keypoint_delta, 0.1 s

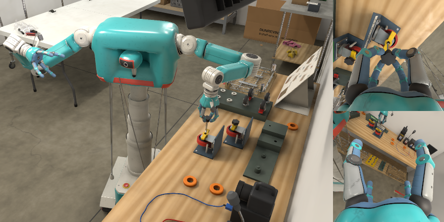R -498 663 1326, 88 33 -35, -44 29 -85, 126, tips 0 -73 123, 72 0 123, 0 72 123, -72 0 123. L 215 833 1186, 0 100 0, -68 0 -74, 27, tips 0 20 122, 20 0 122, 0 -21 122, -20 0 122. Base. Camera 1012, 2 56 83, 100 -3 0

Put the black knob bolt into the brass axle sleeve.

R500500500 L499506501511500512491500490t500483491i478501488m500524486r524501487 B500500500
